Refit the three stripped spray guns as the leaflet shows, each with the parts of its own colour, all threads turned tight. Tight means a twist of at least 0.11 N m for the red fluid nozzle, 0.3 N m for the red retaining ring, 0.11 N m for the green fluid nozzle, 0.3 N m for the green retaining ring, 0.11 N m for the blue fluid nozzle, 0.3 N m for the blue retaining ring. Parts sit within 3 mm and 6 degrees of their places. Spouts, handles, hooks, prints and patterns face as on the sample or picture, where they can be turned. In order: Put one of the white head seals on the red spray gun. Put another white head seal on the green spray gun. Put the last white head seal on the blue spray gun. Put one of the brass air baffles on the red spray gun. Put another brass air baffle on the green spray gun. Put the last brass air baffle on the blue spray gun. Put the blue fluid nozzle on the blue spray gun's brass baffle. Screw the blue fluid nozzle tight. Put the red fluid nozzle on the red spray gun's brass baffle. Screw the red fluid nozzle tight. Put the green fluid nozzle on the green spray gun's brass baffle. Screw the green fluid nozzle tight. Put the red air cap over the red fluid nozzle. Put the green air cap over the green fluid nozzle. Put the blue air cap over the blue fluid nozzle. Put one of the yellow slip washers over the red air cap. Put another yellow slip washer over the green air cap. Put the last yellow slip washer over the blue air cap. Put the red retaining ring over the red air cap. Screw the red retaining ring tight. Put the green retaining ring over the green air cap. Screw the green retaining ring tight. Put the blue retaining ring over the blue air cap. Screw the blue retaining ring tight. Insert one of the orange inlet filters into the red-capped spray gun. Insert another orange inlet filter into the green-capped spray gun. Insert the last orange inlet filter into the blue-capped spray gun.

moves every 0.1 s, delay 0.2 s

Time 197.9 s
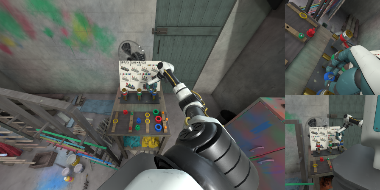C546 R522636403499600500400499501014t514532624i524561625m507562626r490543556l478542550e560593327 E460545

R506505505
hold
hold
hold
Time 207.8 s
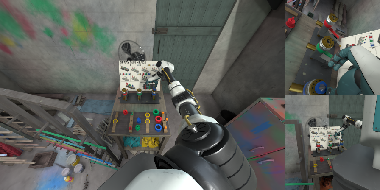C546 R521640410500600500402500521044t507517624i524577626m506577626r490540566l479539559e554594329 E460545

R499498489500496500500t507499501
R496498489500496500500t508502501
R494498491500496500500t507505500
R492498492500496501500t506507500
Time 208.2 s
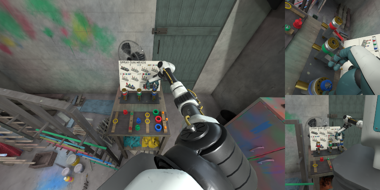C546 R521640407500600500401500515052t512510625i524577626m506577626r490540566l479539559e556595328 E460545

R490498495500496501500t505509500
R489498497500496500500t503510500
R490498501500496500500t500511499
R492498504500496500500t497511499
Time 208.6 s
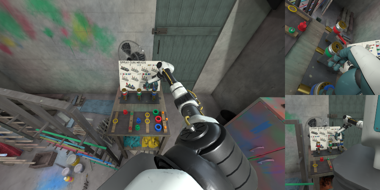C546 R519640406500600500400500510050t520512625i524577626m506577626r490540566l479539559e555595328 E460545

R495498507501496500500t495509499
R498498507501496500500t492506499
R501498508501495500500t490502500
R503498507500495500500t490497500
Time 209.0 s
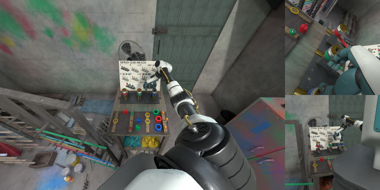C546 R517640408500600500400500505037t521525624i524577626m506577626r490540566l479539559e550594331 E460545

R507499505500495500500t492493501
R508499502500496500500t494490501
R510498498500496500500t498490501
R510497494500496500500t501490501
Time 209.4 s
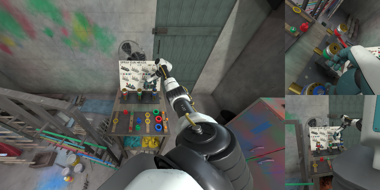C546 R519641410499600500400499499037t510524623i524577626m506577626r490540566l479539559e544588334 E460545

R509497491501496500500t503493500
R507498489500496500500t504495500
R504498487500496500500t504498500
R502497488500496500500t504501500
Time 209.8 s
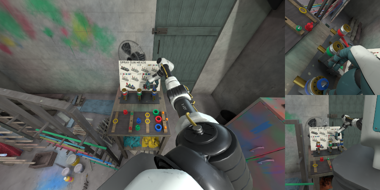C546 R522641408500600500400500493048t511513624i524577625m506577626r490540566l479539559e546589334 E460545

R508498494500496499500t503502500
R515498501500496500500t503503500
R513498503t501503500
R506498500t500503500
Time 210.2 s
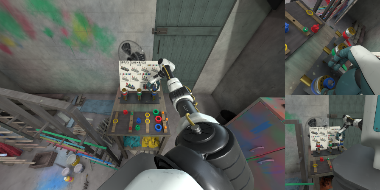C546 R525641407500600500401500488047t515514624i524577625m506577626r490540566l479539559e547588334 E460545

Rt499502500
hold
hold
hold
hold
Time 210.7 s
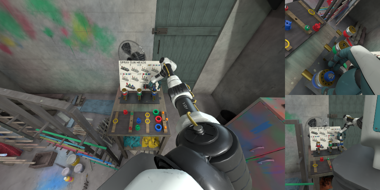C546 R527641408500600500401500487045t515517624i524577626m506577626r490540566l479539559e546586335 E460545

R499497496
R499496495
hold
hold
hold
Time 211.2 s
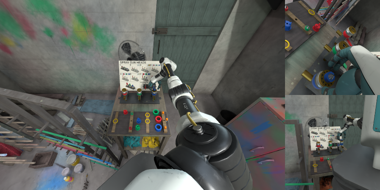C546 R527640407500600500401500487045t515517624i524577626m506577626r490540566l479539559e548587334 E460545

R490498495
R482498493
R481498491500501500500
R487497491
R490498491500501500500t501505500
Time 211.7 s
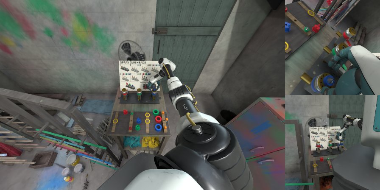C546 R523640406500600500401500487047t515515624i524577626m506577626r490540566l479539559e548590333 E460545

R490498493t501508500
R489498496500501501500t501510500
R488498499500501501500t499512500
R489498503t497512499
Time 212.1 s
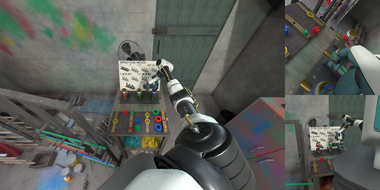C546 R520640404501600499401501488052t517510625i524577626m506577626r490540566l479539559e549593331 E460545

R492498506501501500500t495511499
R496498509501501500500t493507499
R499498509t491503499
R503498508t492498500
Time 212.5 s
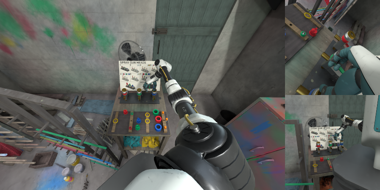C546 R517640405500600499400500490039t520523624i524577625m506577626r490540566l479539559e546592333 E460545

R505498505500501500500t495495500
R508498502t498493501
R509498499t500492501
R510498496501501500500t502490501
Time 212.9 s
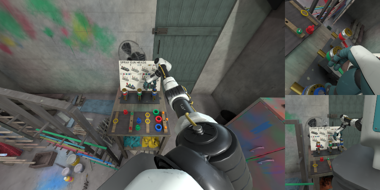C546 R518640408500600499400500491036t511525623i524577626m506577626r490540566l479539559e543588335 E460545

R510498494t504488501
R508498491500502500500t506487501
R506498488t509488502
R502498487t511492502
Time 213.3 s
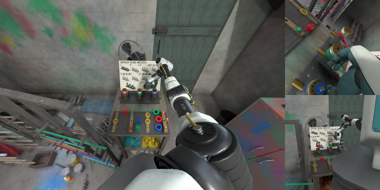C546 R520640408499600500400499492041t507521623i524577625m506577626r490540566l479539559e547589333 E460545

R497498487500501500500t511499501
R493498490t506503500
R492498493500501500500t503505500
R492498497t499506500
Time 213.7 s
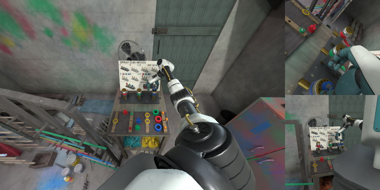C546 R520640405500600500400500494052t518509625i524577626m506577626r490540566l479539559e551593330 E460545

R492498500500501500500t497506500
R492498502500501500500t496506499
R493498505500501500500t495507499
R495498507500501500500t493507499
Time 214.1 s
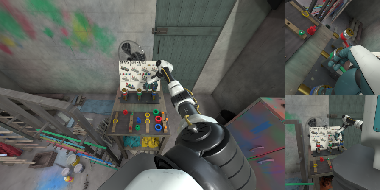C546 R518640404500600500400500495049t521512625i524577625m506577626r490540566l479539559e551594330 E460545

R497498509501501500500t490505499
R501498509t488503500
R505498508501500500500t486499500
R508499505500500500500t490494500
